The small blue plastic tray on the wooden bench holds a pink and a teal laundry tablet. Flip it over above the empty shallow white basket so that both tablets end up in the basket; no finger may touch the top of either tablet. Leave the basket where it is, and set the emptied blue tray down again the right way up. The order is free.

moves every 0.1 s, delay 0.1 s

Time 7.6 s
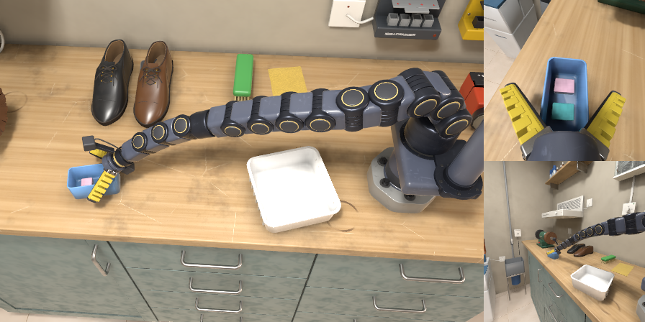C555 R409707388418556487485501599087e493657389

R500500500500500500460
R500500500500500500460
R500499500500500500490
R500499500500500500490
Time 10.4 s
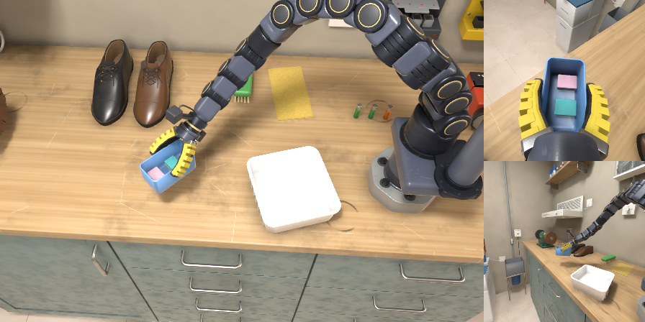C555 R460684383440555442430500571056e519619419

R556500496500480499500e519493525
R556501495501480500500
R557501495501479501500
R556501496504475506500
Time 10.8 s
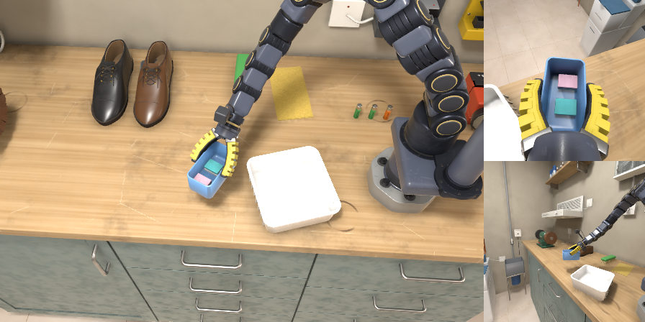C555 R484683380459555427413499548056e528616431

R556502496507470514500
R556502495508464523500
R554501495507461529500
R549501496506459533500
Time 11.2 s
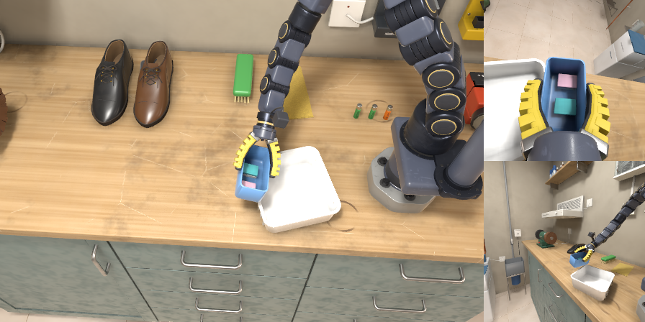C555 R508683377480555419404471503056e536615437

R544501497505458535500
R536501498504458536500
R528501498503459535500
R518501498502458536500
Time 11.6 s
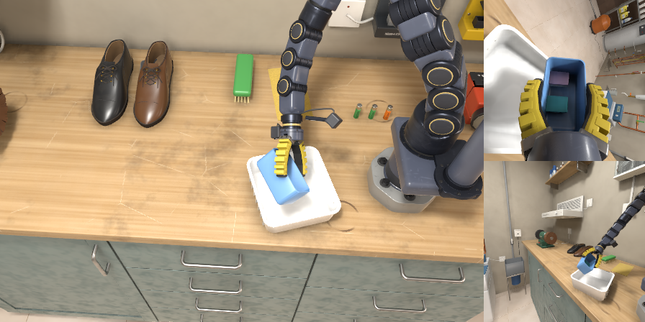C555 R525683376502556417447430452056e541616440

R508501499500458536500
R503500500498460535500
R500500501497462536500
R501500500496463537500
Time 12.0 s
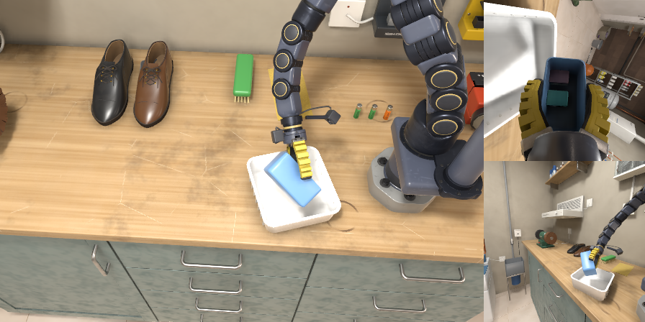C555 R528684376519561423523421443056e538614437

R501500500495465537500e499495494
R500500500494467536500e499495496
R500500500492468536500e500496498
R500498500488469534500e502501503
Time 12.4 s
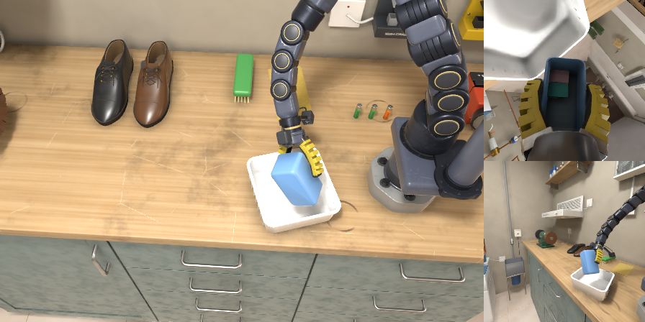C555 R528684376522567429583449477056e538613434

R500496502483470532500e501506506
R499495503478475526500e499513510
R498494504475482518500e498519511
R498493505475490509500e495521510
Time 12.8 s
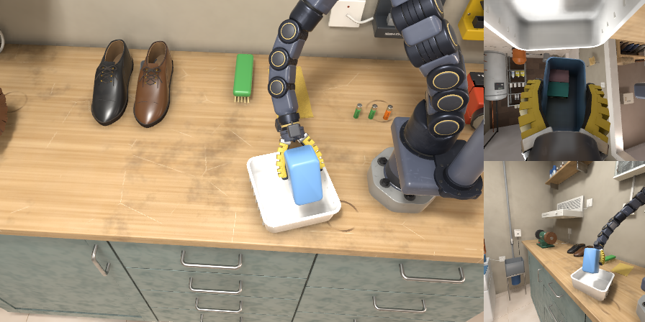C555 R528682376524556421597490522056e539615436

R499492505476496501500e491520507
R499492505477499496500e487520504
R498492504478499494500e484520501
R498493503479499493500e481521499
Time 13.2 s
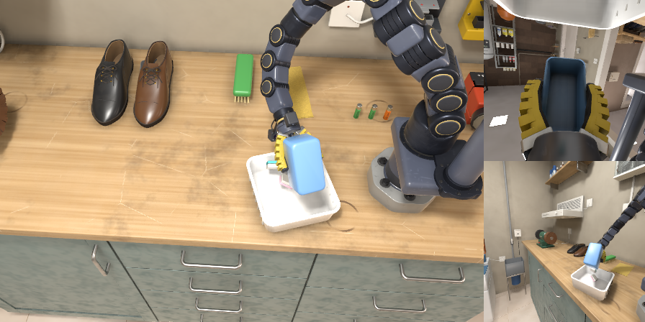C555 R527678379528525407596500529056e535624440

R498493504481500494500e481520499
R499494502485500496500e487516499
R499497502491500497500
R499499501496500498500
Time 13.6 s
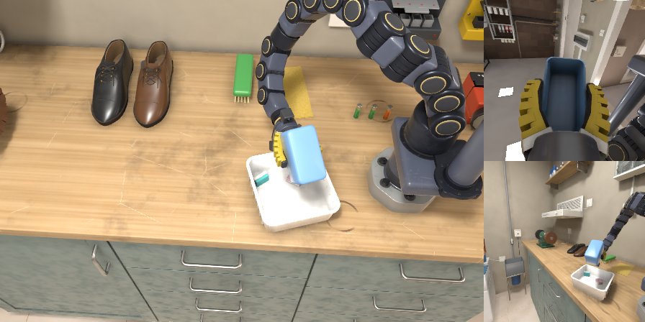C555 R527676380529498404596501529056e528632440

hold
hold
R498500500503500495500
R492500500507501488500
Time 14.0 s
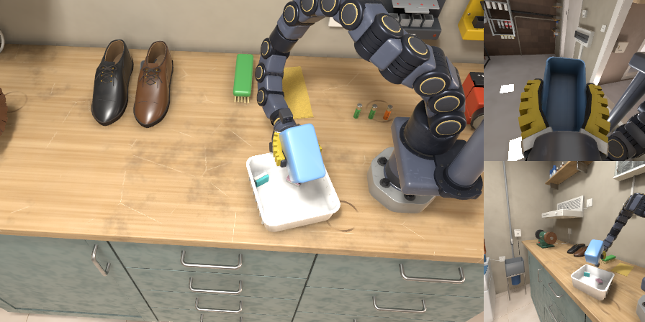C555 R526676380529496404596499529056e527633439

R481500501515506476500
R470501502521513465500
R461501503521520460500
R457501504519525459500
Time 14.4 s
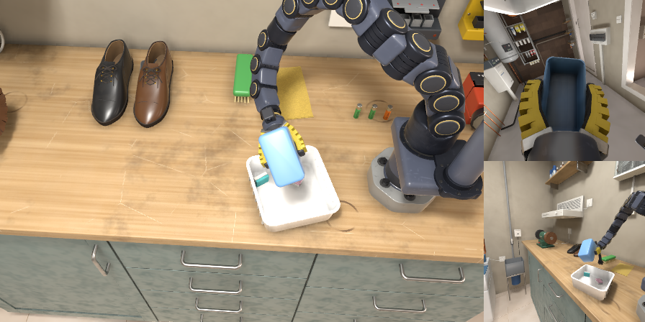C555 R517676381518509402589455512056e526629440

R455501504516529459500
R455501503514531459500
R456501503510532459500
R457501503507534459500
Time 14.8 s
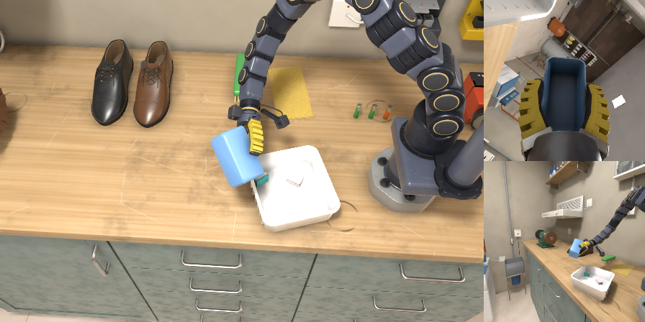C555 R497676382488530405541415468056e527620439

R457501503504536460500
R458501503501537462500
R458501503497538463500
R458501502493539465500
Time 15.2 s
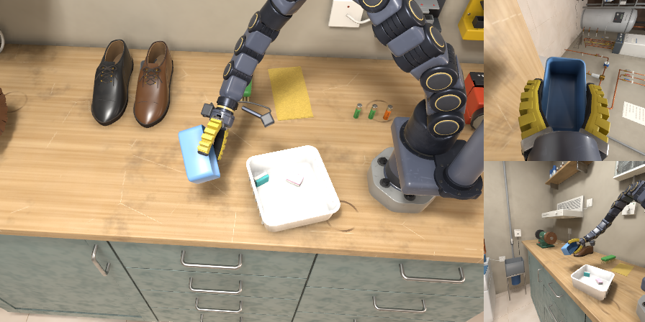C555 R479677384465548420467413462056e523613432

R458502501487540468500
R458502502482541471500
R458503502479541473500
R458503502477542475500
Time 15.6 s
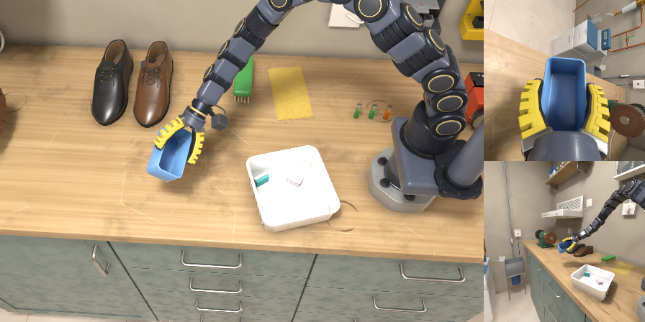C555 R460678385446555436422439514056e517611423

R457502502475542478500
R456504502474542480500
R454506502476541484500
R451507503479539488500
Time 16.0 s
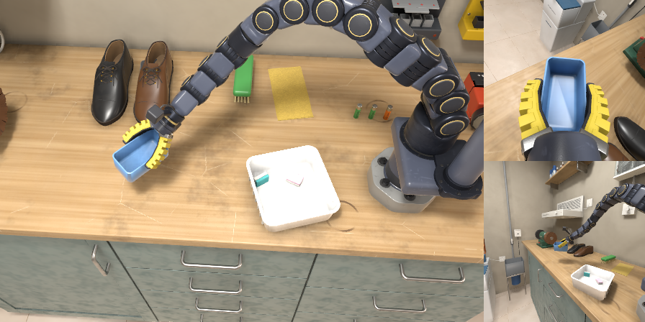C555 R441680387430555455437481575056e510615413

R451509502486532493500
R453513502494525497500
R461514501498517500500
R469516500499511501500
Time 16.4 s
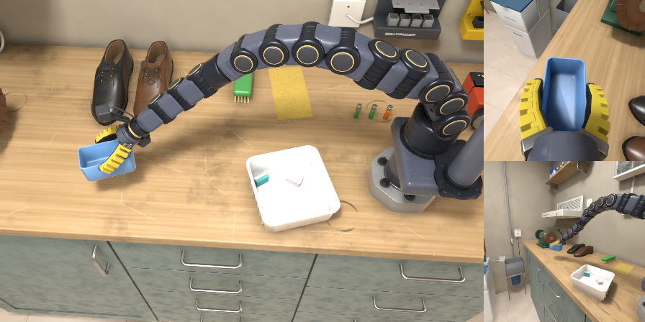C555 R421685388420556479475501597056e499623398

R474519501500507501500
R479527499500504501500
R484535499
R490535499
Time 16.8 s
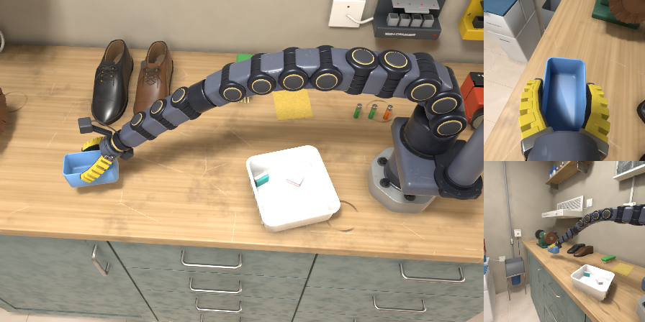C555 R411695389418556487485501599056e493637395

R496529500
R499519500
R500512500
R500507500
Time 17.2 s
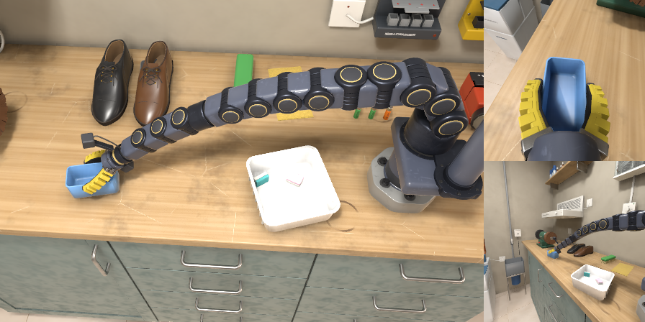C555 R409706388418556486484501599056e492652394

R500505500
hold
hold
R500501501500500500528
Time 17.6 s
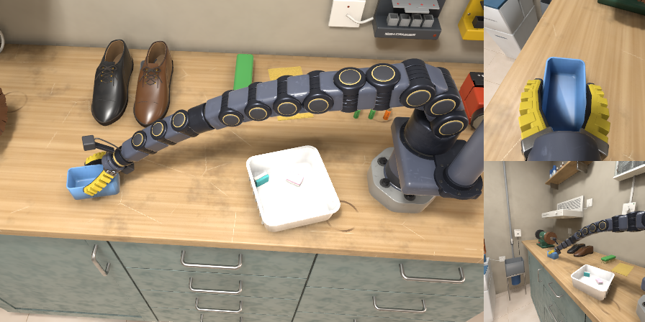C555 R409707388418556486484501599056e492654393

hold
hold
R499500500
hold
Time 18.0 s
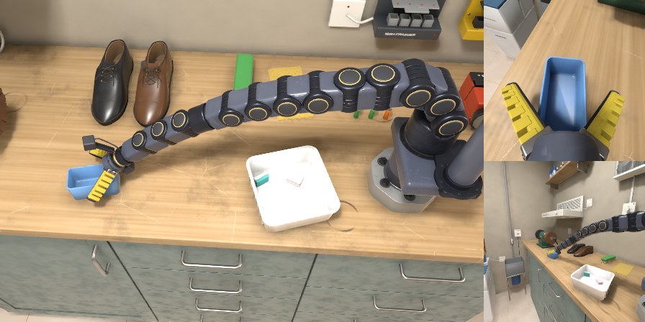C555 R409707389418556486484501599087e492654393

R501494500e500492506
R503486500e501482511
R507474501
R512463501
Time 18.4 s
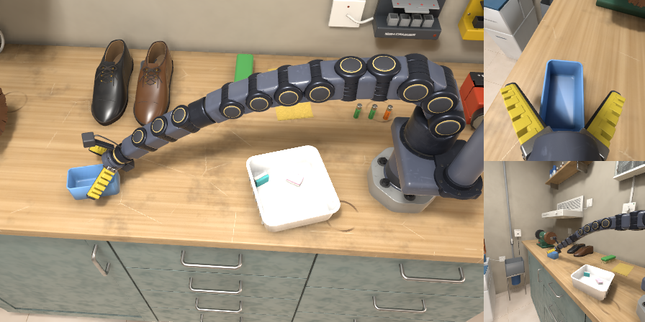C555 R410703388418556486484501599088e492651396

R516456503
R518454503
R516462503
R511476502
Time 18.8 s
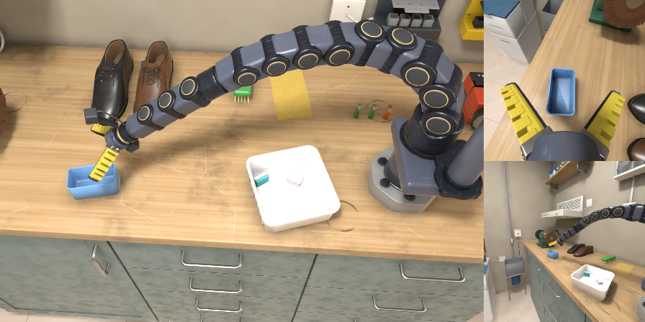C555 R417685390418555487485500599088e498632400

R506487500
hold
hold
hold
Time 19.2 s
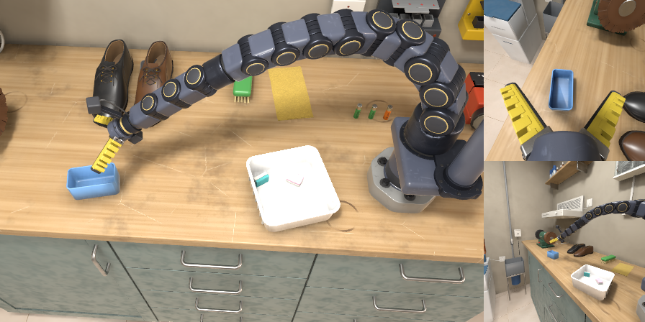C555 R419680390418556487485501599088e501626399

hold
hold
hold
hold
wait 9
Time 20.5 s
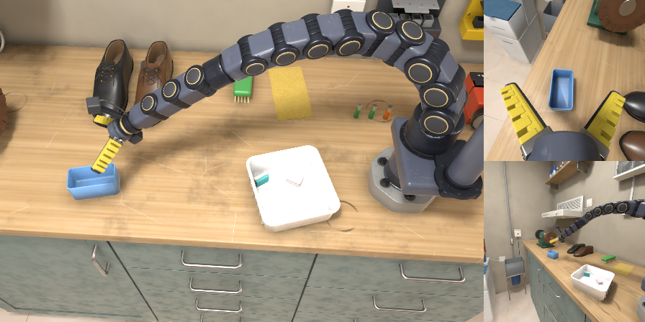C555 R419680390418556487484501599088e501626400

done
